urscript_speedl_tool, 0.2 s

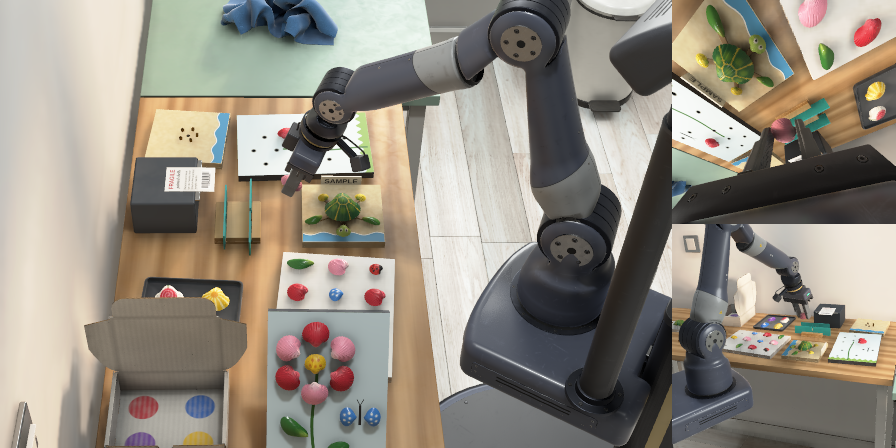R -26 1309 1371, -31 94 13, -30 3 -95, 33. Camera 2230, 3 72 70, 100 -4 0

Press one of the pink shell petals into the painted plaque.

speedl(in_tool([-0.027, -0.098, 0.015, 0.06, 0.02, 0.72]), a=5)
rq_move(202)
